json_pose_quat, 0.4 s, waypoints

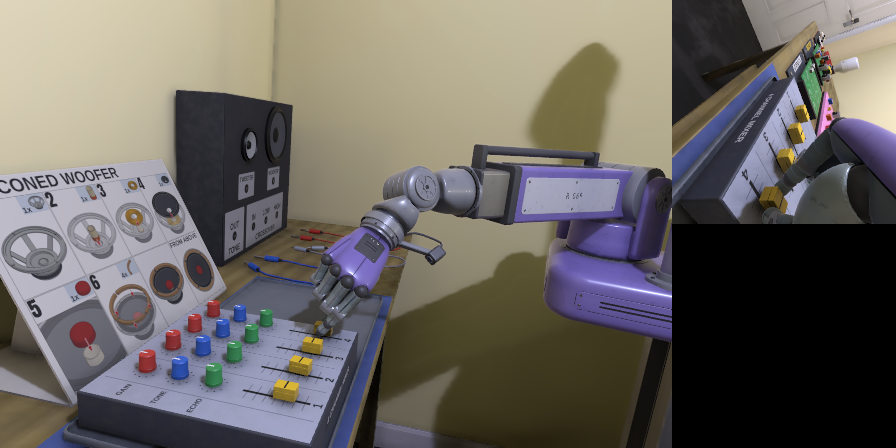R 415 563 68, 48 17 -86, -23 97 7, 0, tips 15 37 121, 16 65 122, 7 32 70, -8 29 65, -17 31 57. Camera 172 1071 332, 42 -88 -22, -89 -44 7
{"arm": {"position": [0.415, 0.563, 0.068], "rotation": [0.256, -0.103, 0.959, 0.063], "gripper": 0.000, "thumb": [0.015, 0.037, 0.121], "index": [0.016, 0.065, 0.122], "middle": [0.007, 0.032, 0.070], "ring": [-0.008, 0.029, 0.065], "little": [-0.017, 0.031, 0.057]}}

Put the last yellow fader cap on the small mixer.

{"arm": {"position": [0.415, 0.563, 0.085], "rotation": [0.229, -0.068, 0.969, 0.067], "gripper": 0.011, "thumb": [0.015, 0.027, 0.121], "index": [0.015, 0.072, 0.123], "middle": [0.007, 0.033, 0.078], "ring": [-0.009, 0.030, 0.071], "little": [-0.018, 0.032, 0.065]}}
